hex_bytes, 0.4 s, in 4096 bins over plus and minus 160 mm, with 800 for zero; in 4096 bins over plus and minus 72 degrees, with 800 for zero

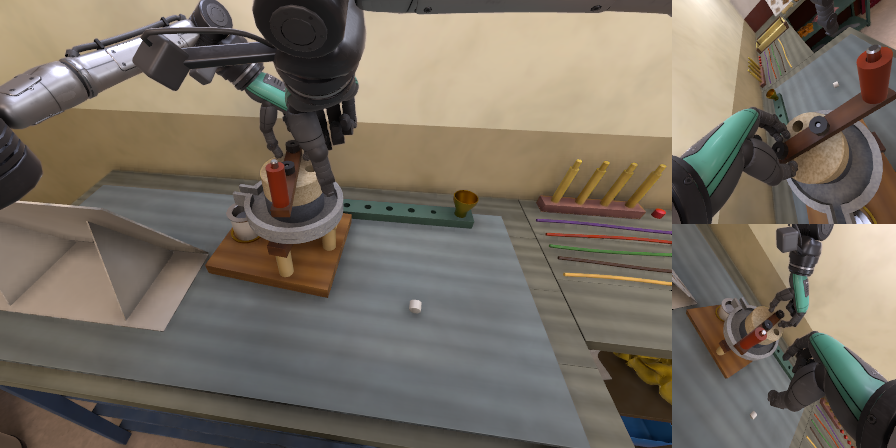R -20 207 322, 16 99 4, -19 -1 98, 35, tips 15 13 125, 16 82 125, 6 44 74, -10 40 66, -21 39 59. L -85 287 505, 1 100 1, -100 1 1, 37, tips 15 -21 124, 24 -73 125, 6 -74 125, -10 -40 66, -21 -39 59. Base. Head 8 38. Camera 537, -1 68 73, 100 1 0

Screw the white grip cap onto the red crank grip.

74B7959157CE76A719C1B8008078028017B77FF8007F380180180180D80780180D8008008008008008009BC800800800800800800800800800800800800800800800800800800800800
